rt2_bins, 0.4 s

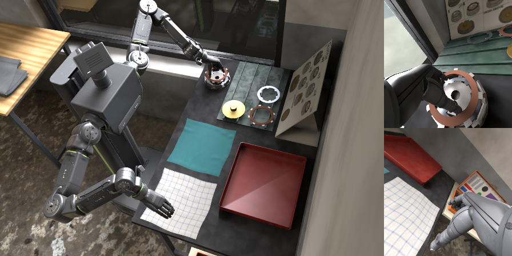R 460 -332 173, 0 0 -100, 100 0 0, 81, tips 13 -10 103, 18 89 104, 3 90 105, -11 90 102, -24 88 86. L 341 473 51, 20 -19 -96, -71 -71 0, 45, tips 11 -1 106, 13 -80 106, 5 -37 62, -8 -34 56, -18 -33 50. Base. Camera 949 -679 1422, -35 47 -81, 90 42 -14

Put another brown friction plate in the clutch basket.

0 128 128 128 128 128 128 0 128 128 128 128 128 128 128 128 128 128 128 128 128 128 128 128 128 127 128 128 129 0 128 129 127 129 128 127 128 128 128 128 128 128 128 128 128 128 128 128
